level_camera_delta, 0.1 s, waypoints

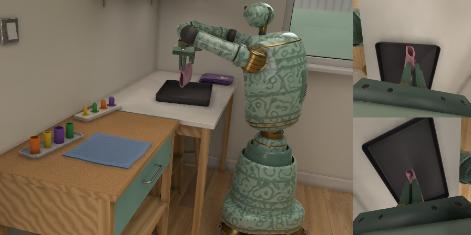R 119 398 2287, 0 100 0, 96 0 -28, 4. L 58 399 2071, -1 100 1, -95 -1 30, 7. Base. Camera 1361, 2 32 95, 100 -7 0

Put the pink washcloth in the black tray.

R500520550500492500496 L530520540500492500501 B500500500
